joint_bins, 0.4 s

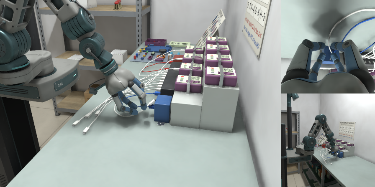R joints 75 -83 20 133 -6 -5 -55, 516 -64 858, 50 18 -84, 32 87 38, 31, tips 0 -25 158, 24 0 158, 0 25 158, -25 0 158. Torso joints 572. Base. Camera 743 -795 1276, -26 86 -44, 96 28 -1

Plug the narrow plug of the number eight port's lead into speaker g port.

126 129 142 128 128 113 128 50 128 128 128 128 128 128 128 128 128 128 128 128 128 128 128 128
